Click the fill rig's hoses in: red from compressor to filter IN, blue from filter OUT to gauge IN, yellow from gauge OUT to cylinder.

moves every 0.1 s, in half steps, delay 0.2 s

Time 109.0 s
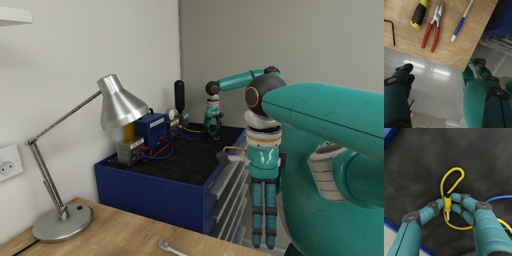C518 R523598548501600505417504444010t500486646i512513647m488513647e596527555 L531574353501600500513499599126t500575645i512426647m488426647e570524289

Rt500519491i500486494m500485494
hold
hold
R500498500
R500494500
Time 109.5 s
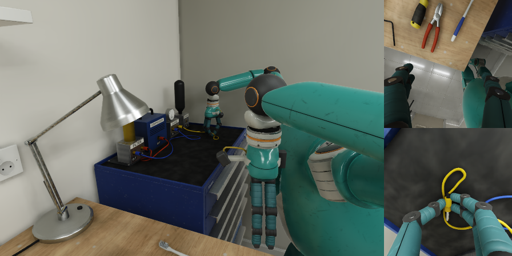C518 R523598548501600505417504444007t500488645i512512646m488512647e596527555 L531574353501600500513499599126t500575645i512426647m488426647e570524289

R500488500
R500482500
R500478500
R500478500
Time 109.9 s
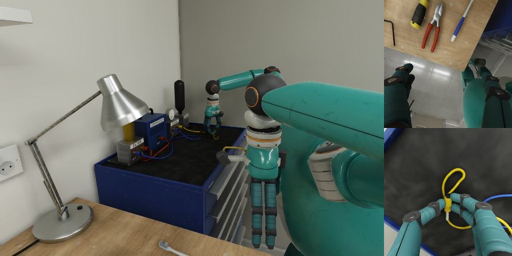C518 R523595548501600505417504444007t500488645i512512646m488512647e596526555 L531574353501600500513500599126t500575645i512426647m488426647e570524289

R499482502
R500490500
hold
R500500500
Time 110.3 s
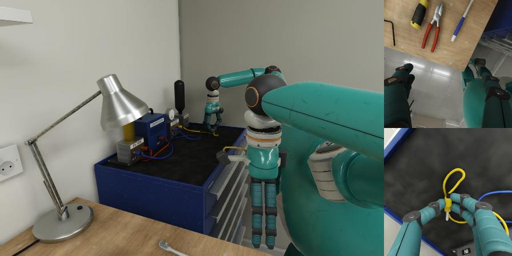C518 R523592548501600505417504444007t500488645i512512646m488512647e596526555 L531574353501600500513500599126t500575645i512426647m488426647e570524289

hold
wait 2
R498496506501494498500
R493488512501488496500
R483476532506474491500
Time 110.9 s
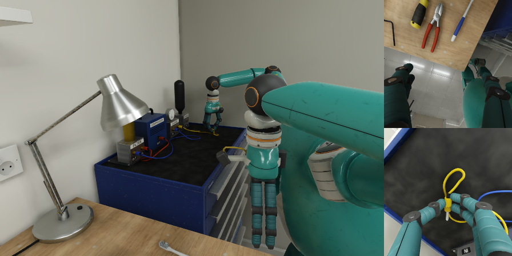C518 R523592548501600506418504443007t500488645i512512646m488512647e596526555 L531574353501600500513499599126t500575645i512426647m488426647e570524289

R474468554510458487500
R465476572515446484500t500519490i500485493m500484493
R463490578517442485500t500522489i500483493m500482492
R462504563515446489500t500524487i500481491m500480491
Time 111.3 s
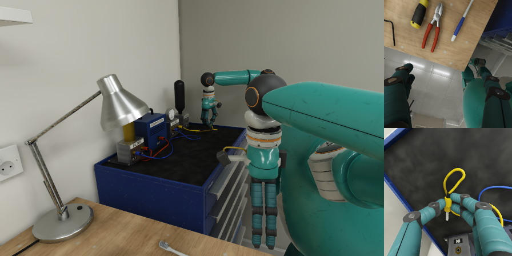C518 R518586559507599513438514423007t500488645i512512646m488512647e588533558 L531574353501600500513499599126t500575645i512426647m488426647e570524289

R465512544511458494500t500525486m500479490
R475512525507474498500i500480491
R487506512504488500500t500519490i500485493m500484493
R497502503502496501500t500517492i500486494m500485494
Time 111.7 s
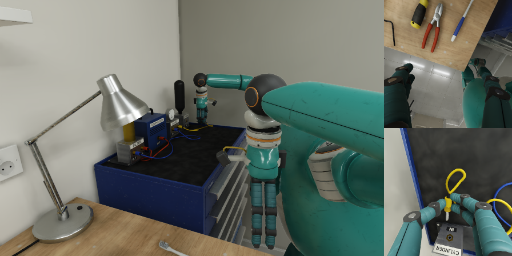C518 R511588569507597523465524409006t500489645i512512646m488511647e581539559 L531574353501600500513500599126t500575645i512426647m488426647e570524289

hold
R500500500500500500500
hold
hold
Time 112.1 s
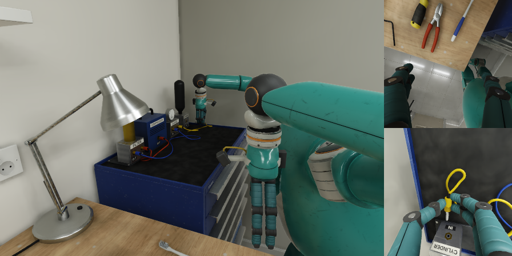C518 R510588570506597524467524409007t500488645i512512646m488512647e581539559 L531574353501600500513500599126t500575645i512426647m488426647e570524289

hold
R490500505
R479500509500498500500
R468500511498496499500
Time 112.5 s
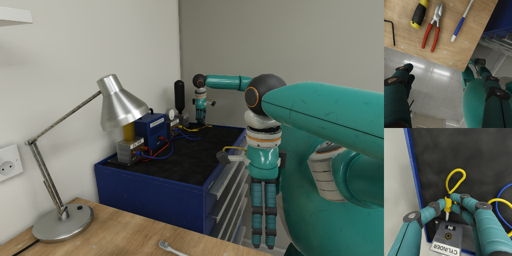C518 R509588570506597524467524409007t500488645i512512646m488512647e580540559 L531574353501600500513499599126t500575645i512426647m488426647e570524289

R463498513500496500500
R467498513501496498500
R471498512501496498500
R477500510
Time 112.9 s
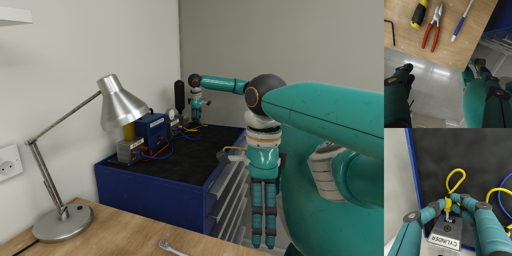C518 R502588573506597523470524408007t500488645i512512646m488512647e573545559 L531574353501600500513500599126t500575645i512426647m488426647e570524289

R480500507
R484500507
R487500506
R492500503
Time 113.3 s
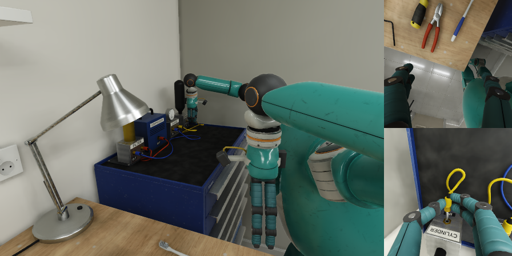C518 R497588575506597523470524408007t500488645i512512646m488512647e567547558 L531574353501600500513500599126t500575645i512426647m488426647e570524289

hold
hold
R495500502
R489500506
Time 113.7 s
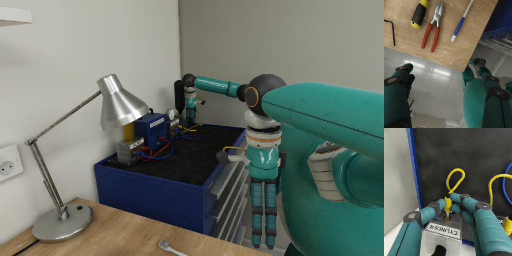C518 R497588575506597524471524408007t500488645i512512646m488512647e566548558 L531574353501600500513500599126t500575645i512426647m488426647e570524289

R482502508
R480502507
R477500508t500520490i500484493m500482492
R479502511t500522488i500482492m500481491
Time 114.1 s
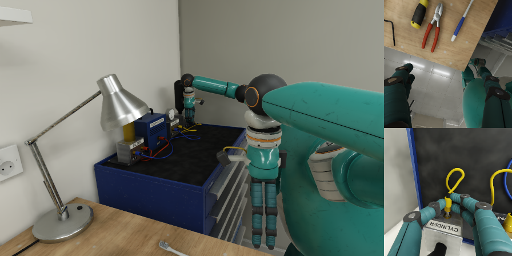C518 R494588576506597523471524408007t500488645i512512646m488512647e563549557 L531574353501600500513499599126t500575645i512426647m488426647e570524289

R479502511t500525486i500480490m500479489
R479502509
R484502507i500480491
hold
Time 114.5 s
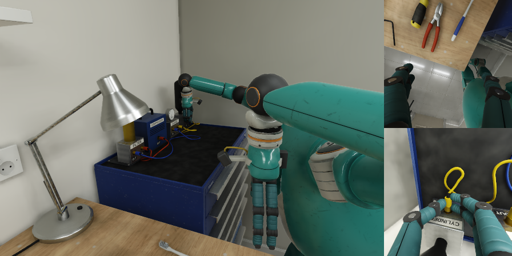C518 R491588578507597523471524408006t500489645i512512646m488512647e559550555 L531574353500600500513499599126t500575645i512426647m488426647e570524289

hold
R497502503
R502502501500502500500
R504502501
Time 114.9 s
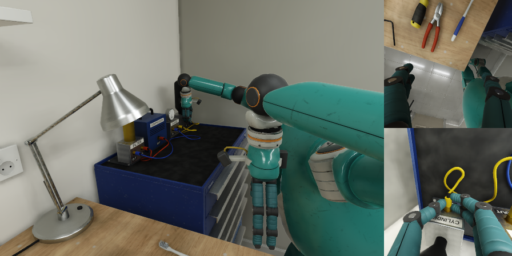C518 R491588578507597523471524408006t500489645i512512646m488512647e559550555 L531574353501600500513499599126t500575645i512426647m488426647e570524289

hold
hold
hold
hold
Rt500513494i500490496m500489495
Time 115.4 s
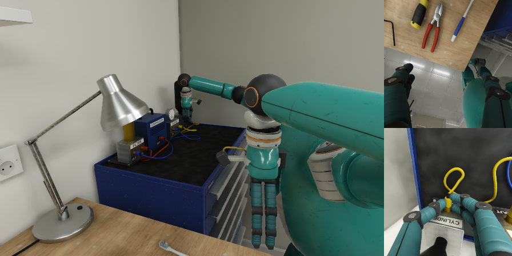C518 R491588578507597523470524408007t500489645i512512646m488512647e559550555 L531574353501600500513499599126t500575645i512426647m488426647e570524289

R501502503t500499500i500499500m500499500
Rt500498500i500501500m500501500
R501500503t500497500i500502500m500502500
R501498503t500497500i500503500m500503500
R503492499t500492500i500507499m500508499
R509478493499500502500t500486500i500515499m500515499
R517464485496500505500m500513499
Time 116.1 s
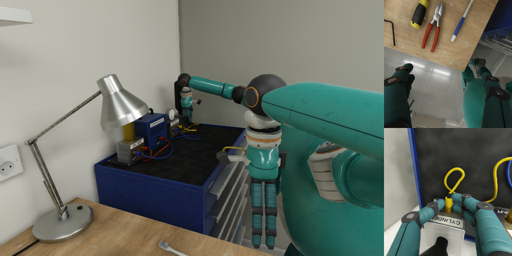C518 R492588578507597523470524408014t500485645i512516647m488516647e559550555 L531574353501600500513499599126t500575645i512426647m488426647e570525289

R533460470491498512500i500508500m500508500e550468515
R547462458487498516500m500502500
R555466448486498520500
R554470446483498521500
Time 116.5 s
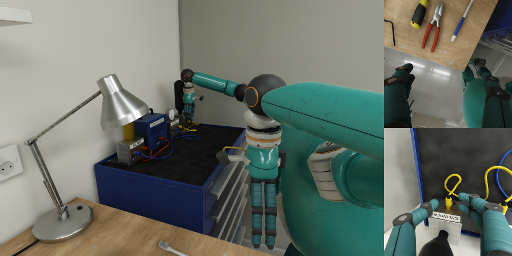C518 R498580572500598518469517406040t500472645i512528646m488529646e570544558 L531574353501600500513499599126t500575645i512426647m488426647e570525289

R550476451484498519500
R540480458485498516500
R526488474490500509500
R511494487494500504500
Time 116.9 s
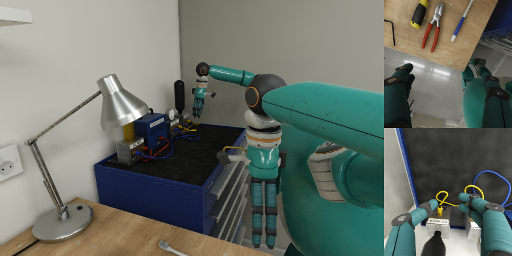C518 R507575563487599509469505405040t500472645i512528646m488528646e590531557 L531574353501600500513499599126t500575645i512426647m488426647e570525289

R504500495
R501500498
hold
hold
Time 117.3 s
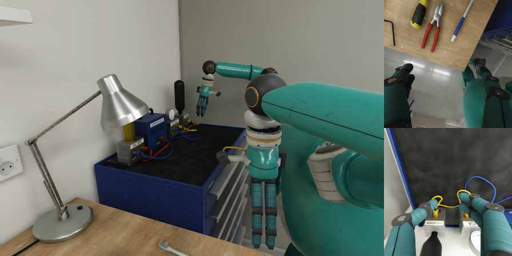C518 R510573560484599505469500405040t500472645i512528646m488528646e593528556 L531574353501600500513500599126t500575645i512426647m488426647e570525289

hold
hold
hold
hold
